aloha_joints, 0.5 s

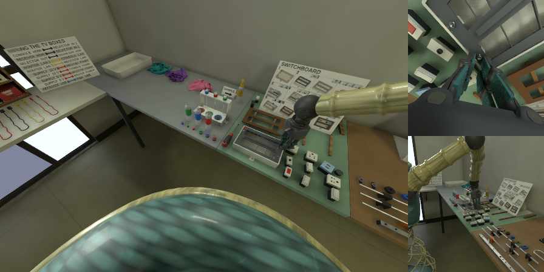R joints 134 38 32 123 -78 -57 134, 621 -240 58, 4 -13 -99, 94 35 -1, 15. Torso joints 579. Base. Camera 123 23 602, 60 20 -77, 31 -95 0
[2.342, 0.665, 0.550, 2.148, -1.364, -0.992, 2.335, 0.13, 0.579, 0.000, 0.000, 0.000]

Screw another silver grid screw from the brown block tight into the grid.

[2.304, 0.745, 0.618, 2.167, -1.466, -0.951, 1.359, 0.13, 0.578, 0.000, 0.000, 0.000]
